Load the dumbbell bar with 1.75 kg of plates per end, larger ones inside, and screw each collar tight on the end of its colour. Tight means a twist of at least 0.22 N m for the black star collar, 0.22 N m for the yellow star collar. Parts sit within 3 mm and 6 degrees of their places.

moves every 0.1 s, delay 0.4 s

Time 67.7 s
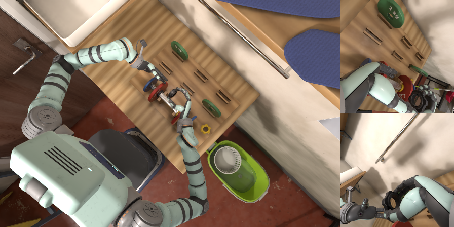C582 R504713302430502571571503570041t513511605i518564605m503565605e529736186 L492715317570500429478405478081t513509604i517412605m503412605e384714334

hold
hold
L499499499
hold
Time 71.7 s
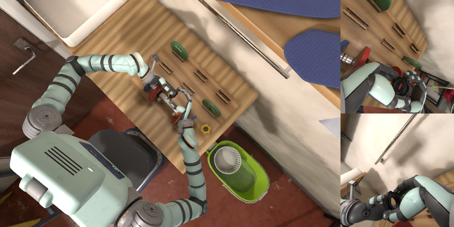C582 R505713301430500572572503570045t513510605i518567606m503567606e529736185 L503714303570500429479405479041t512488604i518435605m503435605e397715333

Rt500485498i500513499m500517499 Lt501482497i500511498m500506498
Rt500489498i500510499 Lt501483497i500510498
Ri500507499 Lt501484497
Rm500502500 Lt501481497i499512498m501507499
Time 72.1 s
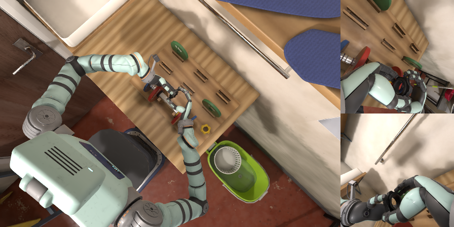C582 R505713301430500572572503570055t513505605i518573606m503573606e528736185 L503714303570500429479405479041t513489605i517434605m503435605e397716333

Lt501478495i499515497m501509498
Lt502475495i499517497
Lm501510497
hold
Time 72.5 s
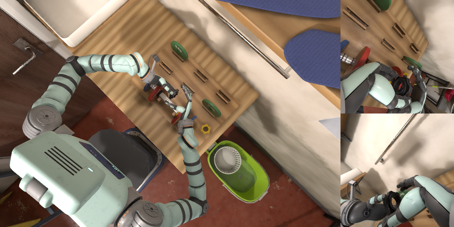C582 R505713301430500572572503570081t513490603i518588605m503589605e529736185 L503714303570500429479405479041t513488604i518434605m503435605e397716333

Lt501476495i500516497
Lt501477495i500515497m500509498
Lt501478496i500514498m500508498
Lt501479496
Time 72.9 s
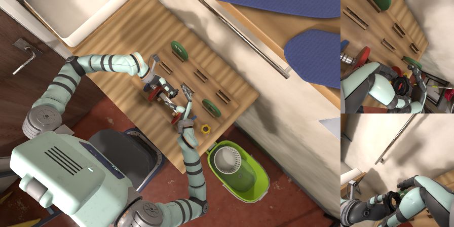C582 R505713301430500572572503570081t513490603i518587605m503589605e529736185 L503714303570500429479405479041t513488605i517434605m503435605e397716333

R500499497
R502499495 Lt501480496i499514498
R506498492500500499500
R508499489499499498500
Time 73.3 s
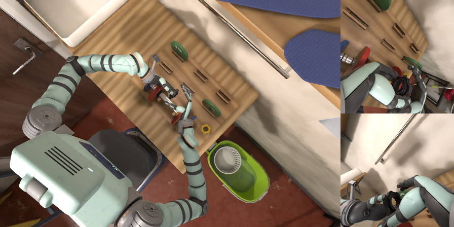C582 R505713301430500572572503570081t513490603i518587605m503589605e529736185 L503714303570500429479405479041t513488605i518434605m503435605e397716333

R510500486498499496500
R512500483496498494500
R513501482494497491500 L498498499501500499500
R512501482493497488500 L497498500502500498500
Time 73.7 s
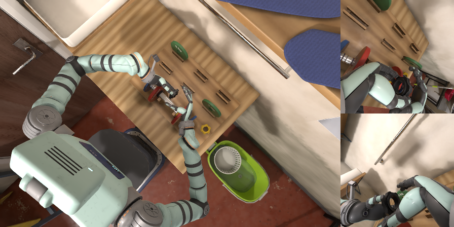C582 R506713300430500572572503570081t513490603i518588605m503589605e530735182 L503714303570500429479405479041t513488604i518434605m503435605e397716333

R511501482493496486500 L495499502503500497500
R510502482492495485500 L493500504504500496500
R510502482491495485500 L491501506506500494500
R510501482491495485500 L489501507508500492500
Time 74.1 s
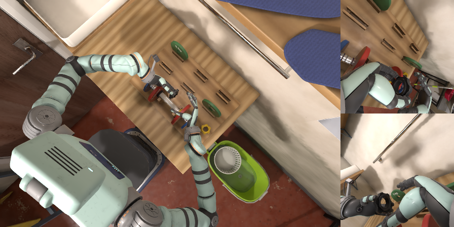C582 R512715293429511569570501572081t513490603i518588605m503589605e538724174 L503714303570500429478405478041t513488604i518434605m503435605e397716333

R510501482491495485500 L487502508509500490500
R510502482491495485500e508447496 L486503510510500489500e482516490
R510502483491496484500e504452498 L485503510511500489500e481516488
R510503484490496485500e501460499 L485503511511500489500e481514488
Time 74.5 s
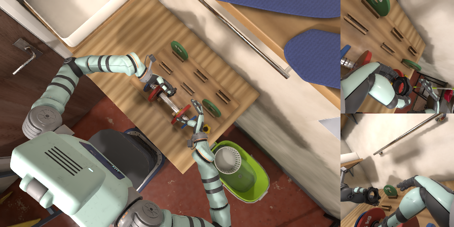C582 R517717285430535562565495576081t513490603i518588605m503589605e547703168 L501715305570500429472408472041t513488604i518434605m503435605e393718332

R510505486490495485500e500469501 L484502511510500489500e481512488
R510507488491495485500e500478502 L484503511510500490500e481512487
R510509491491495485500 L483504512510500490500
R510511495491495485500 L482504513510500489500
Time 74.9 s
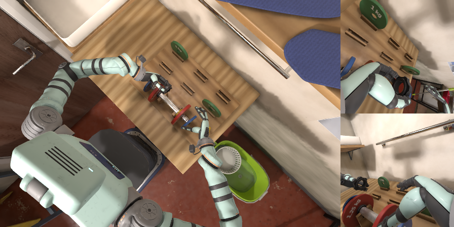C582 R522719277437558551558491581081t513490603i518588605m503589605e550681164 L495716309570500429458419458041t513488604i518434605m503435605e384724328

R510513497491495485500 L480505514509500490500t502481496
R511515498491496485500 L478506516508500491500
R511515498491496484500 L477510517506500494500i499513498
R511514498491496484500 L477514516504500497500t502480496
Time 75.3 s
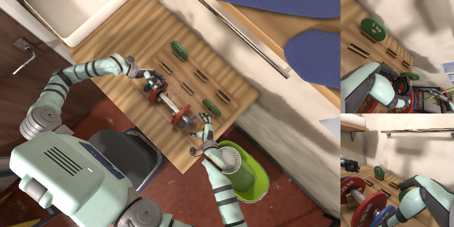C582 R528723271449577538550491586081t513489603i518588605m503589605e550671164 L488718315570501429447434447041t513488604i518434605m503435605e375729322

R511514498491496485500 L478518515500500500500
R511515497491496485500 L481522514496500503500e490504492
R511517498492496486500 L485526510494500506500
R510518498492496487500 L489527506492500508500
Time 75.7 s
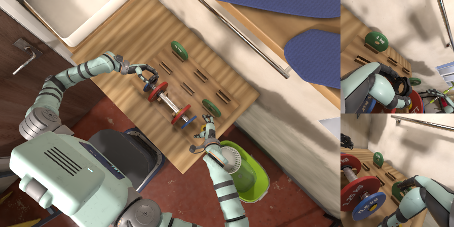C582 R534731269467591523542493591081t513489603i518588605m503589605e551671168 L479722322570500429439449439041t513489604i518434605m503435605e366732316

R508520498494497489500 L494526502491500509500
R506523499496498492500 L497524500491500509500
R504522500497499495500 L500519498493500508500
R502519500498499497500 L502514497495500506500
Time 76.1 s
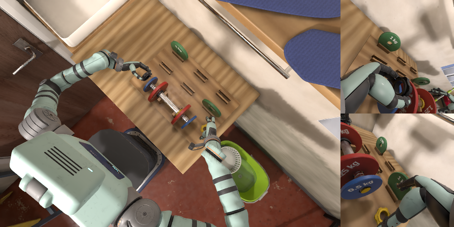C582 R539739268487599509534496594081t513489603i518588605m503589605e553674173 L471733328571500429441444442041t513488604i517434605m503435605e360733313

R500514500 L501509497496500504500
R499509499 L501505497497500503500
R499503499
hold
